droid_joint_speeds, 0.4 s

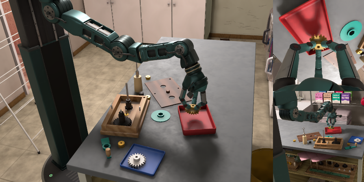R joints -16 60 45 -12 -72 -155, 681 162 72, -9 6 -99, -99 13 10, 18, tips 0 -17 152, 15 9 152, -15 9 152. Torso joints 602. Base. Camera 1213 -666 747, -61 59 -52, 73 68 -7

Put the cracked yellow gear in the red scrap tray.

[-0.02, 0.03, -0.35, -0.05, 0.30, 0.08, 0.98, 0.000, 0.000, 0.000, 0.000, 0.000, 0.000, 0.000, 0.000, 0.000, 0.000, 0.000, 0.000, 0.000]
